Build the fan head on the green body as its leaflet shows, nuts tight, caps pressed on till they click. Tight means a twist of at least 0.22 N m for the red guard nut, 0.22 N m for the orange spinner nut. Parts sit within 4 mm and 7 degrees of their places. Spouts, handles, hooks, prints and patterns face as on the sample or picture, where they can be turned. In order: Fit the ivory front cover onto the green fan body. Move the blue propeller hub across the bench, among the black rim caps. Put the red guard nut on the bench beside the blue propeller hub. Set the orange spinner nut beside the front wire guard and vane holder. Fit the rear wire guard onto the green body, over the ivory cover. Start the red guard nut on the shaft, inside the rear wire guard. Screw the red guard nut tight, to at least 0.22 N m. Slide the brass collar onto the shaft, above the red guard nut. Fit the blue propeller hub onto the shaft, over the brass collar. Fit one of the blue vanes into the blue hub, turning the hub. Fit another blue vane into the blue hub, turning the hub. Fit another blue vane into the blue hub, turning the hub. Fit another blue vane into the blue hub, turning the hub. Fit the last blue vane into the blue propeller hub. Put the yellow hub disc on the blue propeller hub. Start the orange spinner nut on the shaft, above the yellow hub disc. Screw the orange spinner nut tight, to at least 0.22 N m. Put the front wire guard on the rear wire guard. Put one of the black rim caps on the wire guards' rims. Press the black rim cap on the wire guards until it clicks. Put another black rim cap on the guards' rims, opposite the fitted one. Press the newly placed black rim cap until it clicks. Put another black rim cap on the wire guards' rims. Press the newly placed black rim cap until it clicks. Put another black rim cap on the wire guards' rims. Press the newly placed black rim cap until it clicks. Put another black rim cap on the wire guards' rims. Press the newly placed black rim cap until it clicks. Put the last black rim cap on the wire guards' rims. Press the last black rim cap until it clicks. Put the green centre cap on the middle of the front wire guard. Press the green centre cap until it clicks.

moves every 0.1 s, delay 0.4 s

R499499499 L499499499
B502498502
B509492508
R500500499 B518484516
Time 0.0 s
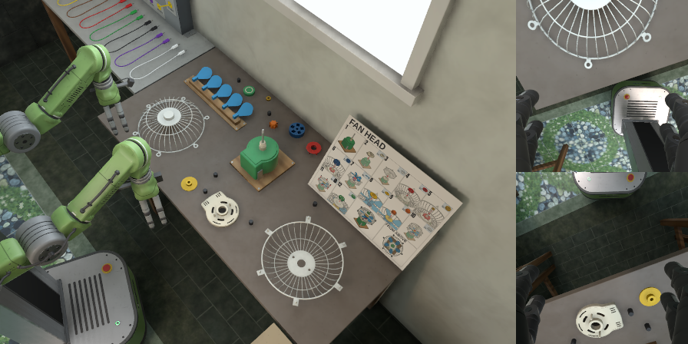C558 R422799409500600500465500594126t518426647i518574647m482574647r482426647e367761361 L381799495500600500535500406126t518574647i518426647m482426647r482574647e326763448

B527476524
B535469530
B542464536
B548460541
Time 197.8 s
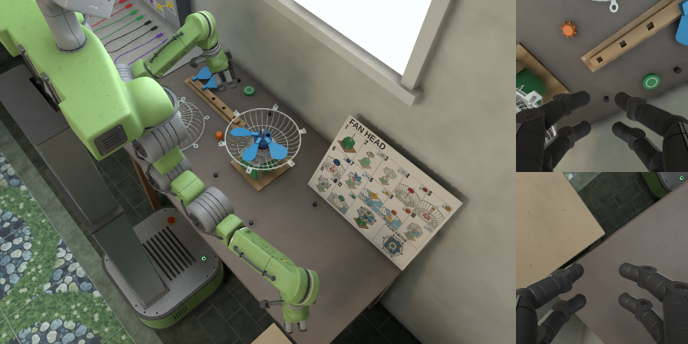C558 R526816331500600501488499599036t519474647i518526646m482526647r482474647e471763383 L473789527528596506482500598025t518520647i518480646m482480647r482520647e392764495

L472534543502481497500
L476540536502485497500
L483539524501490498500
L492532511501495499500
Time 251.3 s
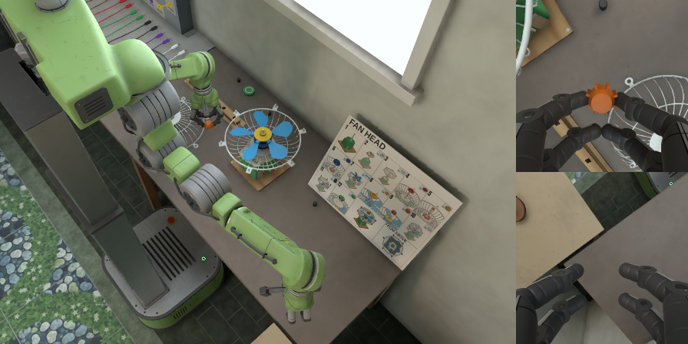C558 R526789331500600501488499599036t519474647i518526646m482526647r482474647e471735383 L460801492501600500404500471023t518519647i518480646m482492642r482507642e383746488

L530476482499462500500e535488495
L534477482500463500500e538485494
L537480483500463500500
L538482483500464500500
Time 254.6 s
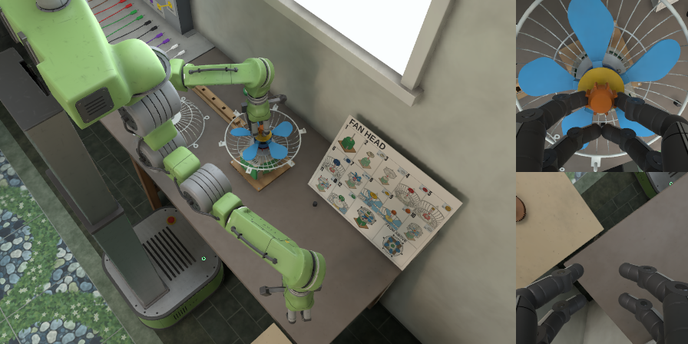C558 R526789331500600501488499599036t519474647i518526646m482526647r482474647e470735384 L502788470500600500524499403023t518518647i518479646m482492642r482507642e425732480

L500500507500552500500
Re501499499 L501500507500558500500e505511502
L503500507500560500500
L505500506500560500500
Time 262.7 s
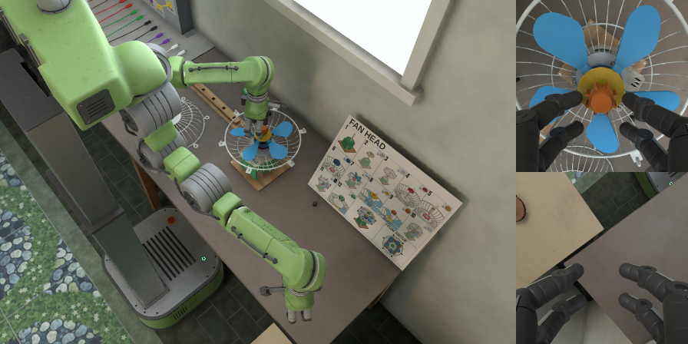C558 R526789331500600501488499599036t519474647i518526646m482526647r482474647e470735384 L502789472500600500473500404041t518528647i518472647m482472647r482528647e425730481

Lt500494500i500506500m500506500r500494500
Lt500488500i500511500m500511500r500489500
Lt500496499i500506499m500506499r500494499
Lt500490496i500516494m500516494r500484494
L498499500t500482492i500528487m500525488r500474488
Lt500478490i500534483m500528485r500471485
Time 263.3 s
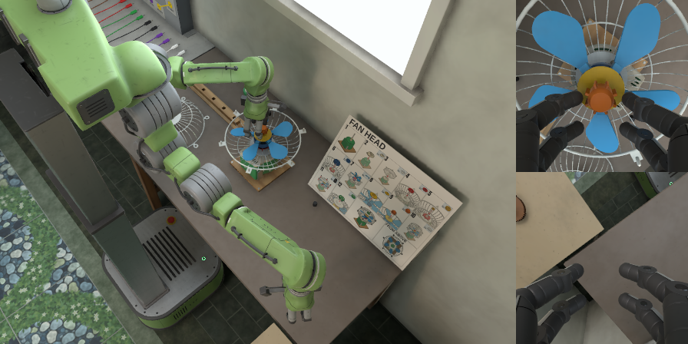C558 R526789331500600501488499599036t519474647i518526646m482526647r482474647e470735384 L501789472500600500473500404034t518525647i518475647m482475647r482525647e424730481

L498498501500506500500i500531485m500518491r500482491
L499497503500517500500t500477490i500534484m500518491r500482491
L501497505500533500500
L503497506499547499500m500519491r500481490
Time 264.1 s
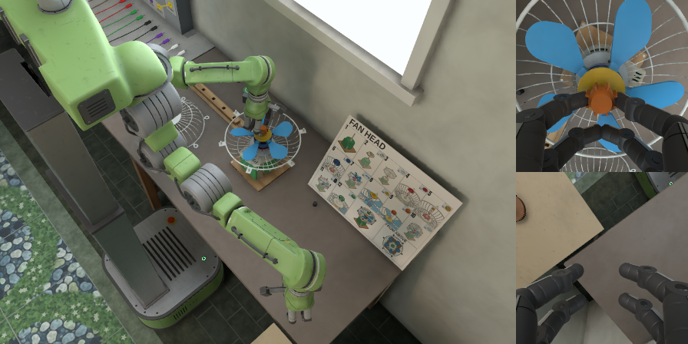C558 R526789331500600501488499599036t519474647i518526646m482526647r482474647e470735384 L502789473499600500444500417021t518517645i518481646m482495641r482505641e426731482

L508498499500560499500t500481492i500527488m500513493r500487493
L507498497499560499500t500484494i500523491m500509496r500490496
L506499495500559500500t500485495i500521492m500507497r500493497
L505499494500559500500t500487496i500519493m500505498r500494498
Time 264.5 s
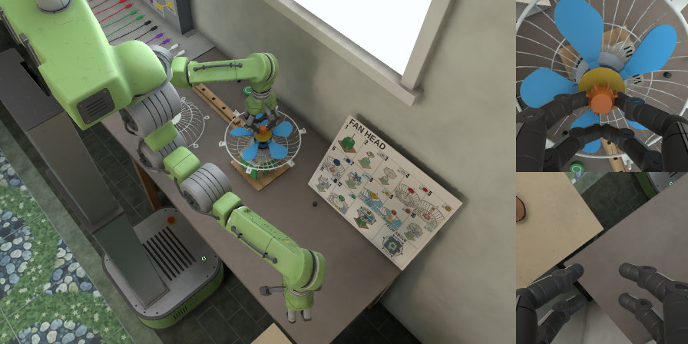C558 R526789331500600500488499599036t519474647i518526646m482526647r482474647e470735384 L505789475499600500401499484021t518518646i518481646m482495642r482506642e429733482

L504499492500559499500t500488496i500517494m500504499r500496498
L502499491499559499500t500489497i500515496m500501500r500498500
L500499490499559500500t500491497i500512496m500499500r500501500
L498499490500560500500t500492497i500510497m500497501r500502501
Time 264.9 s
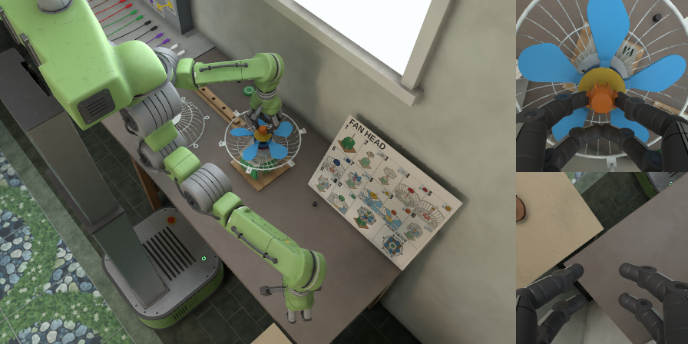C558 R526789331500600500488499599036t519474647i518526646m482526647r482474647e470735384 L509789475499600500422499563022t518518647i518481646m482494642r482506643e433735482

L496499490500560500500t500493498i500508498m500497502r500503502
L494500491500559500500t500494498i500507498m500496502r500504502
L493500492500559500500i500506498m500496501r500504501
L491500493500559500500t500495499m500497501
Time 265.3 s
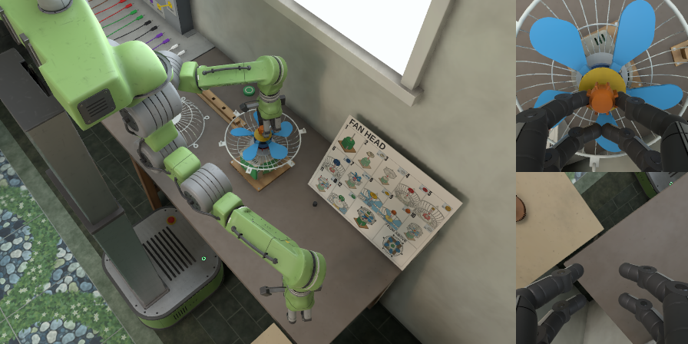C558 R526789331500600500488499599036t519474647i518526646m482526647r482474647e470735384 L511789471500600500495500600022t518519647i518481647m482493643r482507643e434737480

L490500495500559500500i500505499m500498501r500503501
L489500497499559500500m500498501
L489500499499559500500
L489500500500559500500
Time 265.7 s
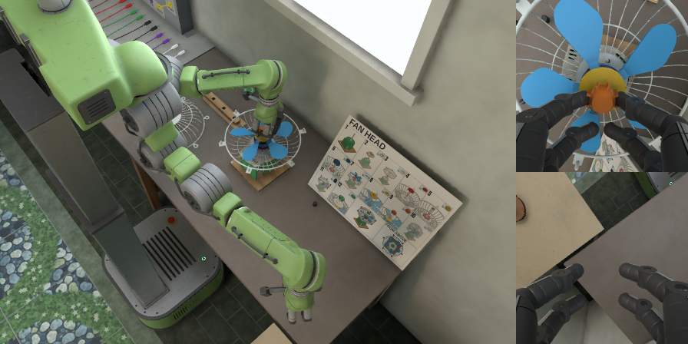C558 R526789331500600501488499599036t519474647i518526646m482526647r482474647e470735384 L509789468500600500571500570023t518519647i518480647m482488645r482511645e434740479

L489500502500559500500i501505499r500501500
L489500504500559500500i501505499m500499500
L491500505500554500500t500496499i501505499
L493500505500546500500i501505499
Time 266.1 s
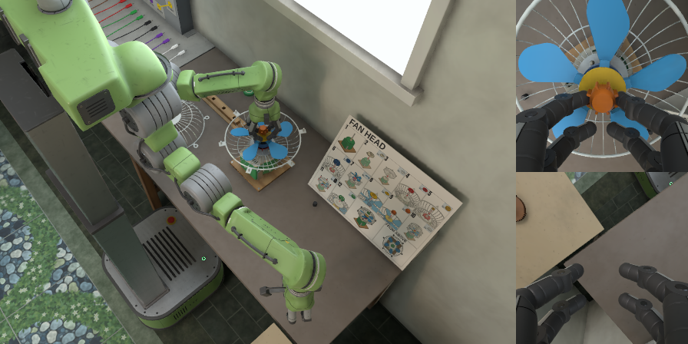C558 R526789331500600501488499599036t519474647i518526646m482526647r482474647e470735384 L506789466500600499600500494024t518519648i518480648m482486646r482513646e431745479

L495500504500532500500
L497500502500515500500
hold
L498500500500500500500
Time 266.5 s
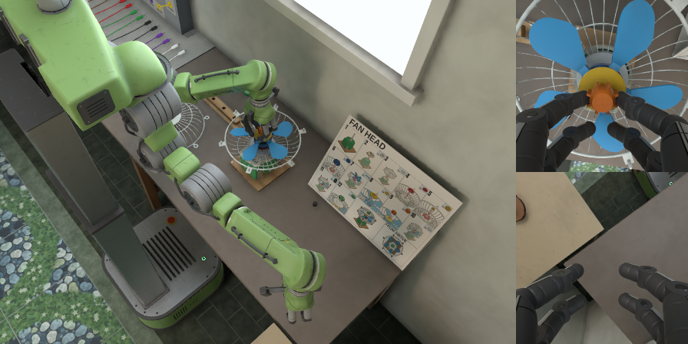C558 R526789331500600501488499599036t519474647i518526646m482526647r482474647e470735384 L503789468500600500566500425024t519520648i518480648m482486646r482514646e429748479

hold
Lt500498499i500502499
Lt499500500i500501500
Lt500501500i500499500m500499500r500501500
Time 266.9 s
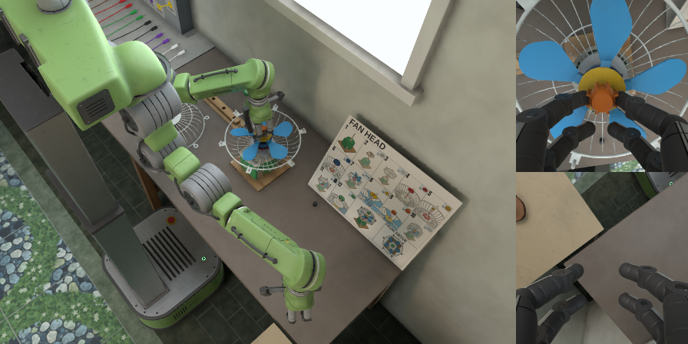C558 R526789331500600501488499599036t519474647i518526646m482526647r482474647e470735384 L502789469500600500549500413025t518520648i518479648m482485646r482514646e429749479

Lt500502500i500498500m500498500r500502500
Lt500502500i500497500m500497500r500503500
Lt500503500i500497500m500496500r500504500
Lt500507499i500493499m500491500r500510500
Lm500490500r500511500
Li500496499
Lt500500499
L499499500500495500500t500499500
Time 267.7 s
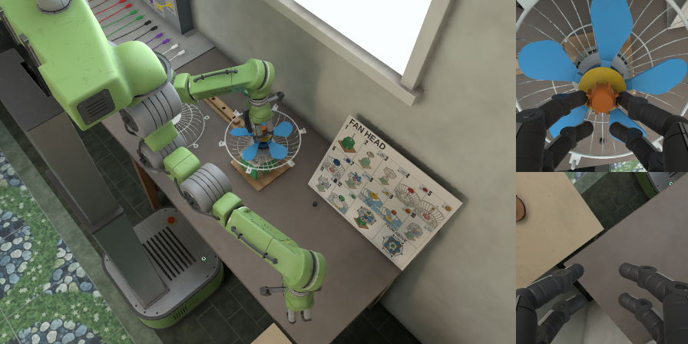C558 R526789331500600501488499599036t519474647i518526646m482526647r482474647e470735384 L502789469500600500549500413032t519524648i518476648m482482646r482518646e429749479

L500499499500485500500i500501500m500499500
L502499497500471500500
L503499495500457500500
L505498495500447500500
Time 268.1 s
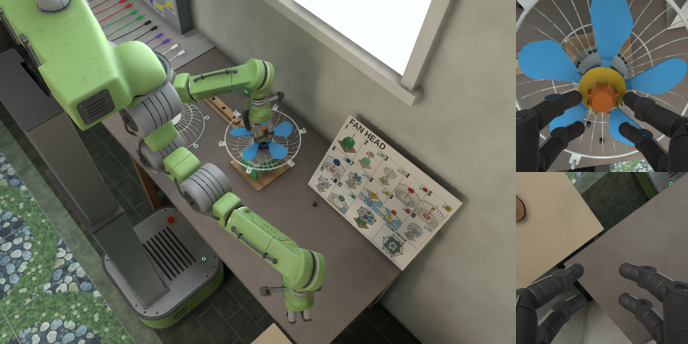C558 R526789331500600501488499599036t519474647i518526646m482526647r482474647e470735384 L502789469500600500549500413041t519528647i518471647m482473646r482528646e429749479

L506499496500443500500
L507499498500443500500
L507499500500443500500
L507499502500443500500
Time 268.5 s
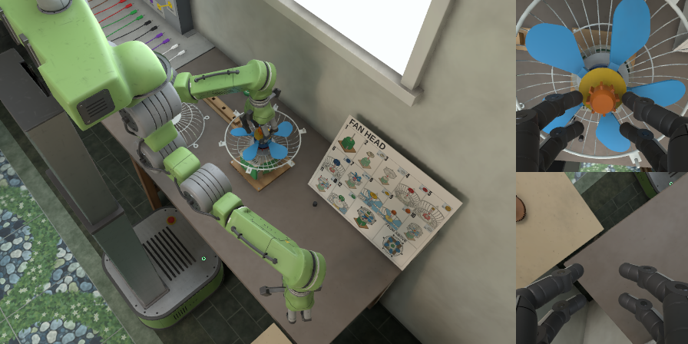C558 R526789331500600501488499599036t519474647i518526646m482526647r482474647e470735384 L504789467500600500584500445040t519528647i518472647m482472646r482528646e430745479

L507499504500443500500
L506499505501443500500
L504499506501443500500e504492501
L502499507500443500500e504496502
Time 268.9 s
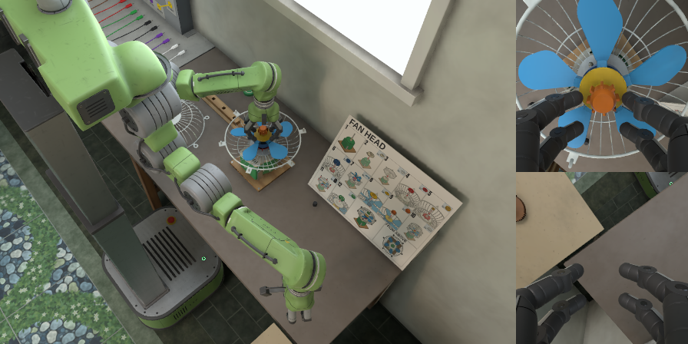C558 R526789331500600501488499599036t519474647i518526646m482526647r482474647e470735384 L507789467499600499597501523040t519528647i518472647m482472646r482528646e432740479

Re501501499 L501499509500443499500e502494503
L500499509500443500500
L498500509500443500500
L496500508500443500500
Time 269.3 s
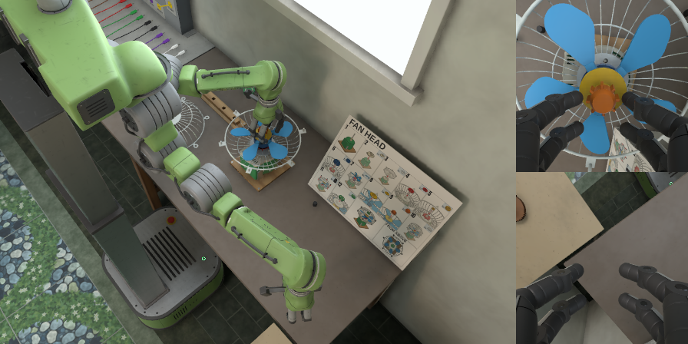C558 R526789331500600501488499599036t519474647i518526646m482526647r482474647e470735384 L510789469499600500550500586040t519528647i518472647m482472646r482528646e434737479

L495499508500443500500
L493499507500442500500
L492499506500442500500
L490499504500443500500
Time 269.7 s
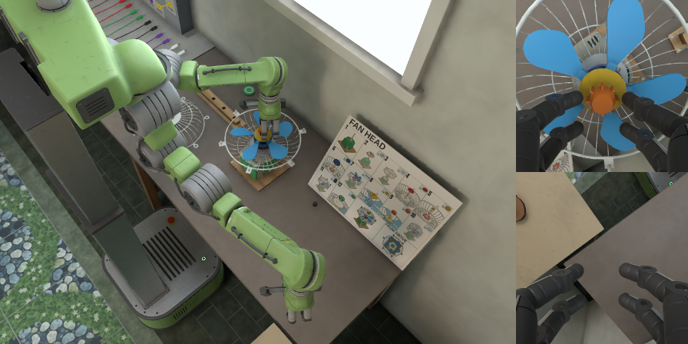C558 R526789331500600501488499599036t519474647i518526646m482526647r482474647e470735384 L510789472500600500472500596040t519528647i518472647m482472646r482528646e433734481

Re501501499 L490499503500443500500e493496501
L490499501500443500500
L490499499500443501500
L490499497500443501500e494497498
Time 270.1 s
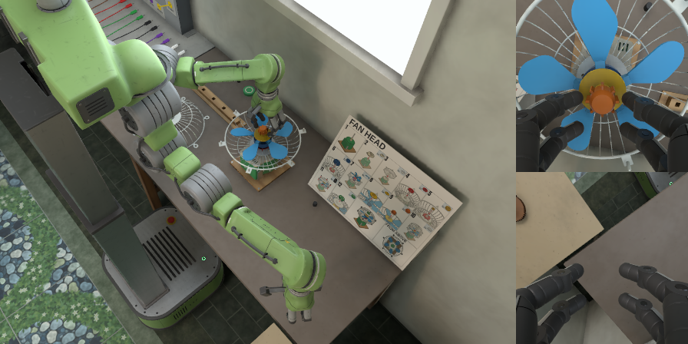C558 R526789331500600501488499599036t519474647i518526646m482526647r482474647e470735384 L508789475500600499411500545040t519528647i518472647m482472646r482528646e430731482

L491499496500443500500e494502498
L492500494500442500500e495504497
Re501501499 L493499492500440500500e497499497
L494500494500451500500
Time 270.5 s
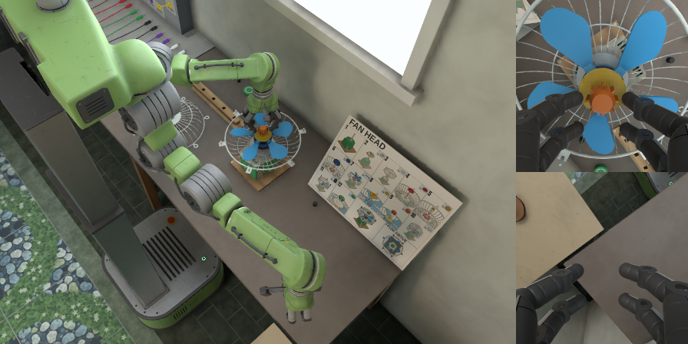C558 R526789331500600501488499599036t519474647i518526646m482526647r482474647e470735384 L505789475500600500406500467040t519528647i518472647m482472646r482528646e427729482

L497499497500474500500
hold
hold
hold
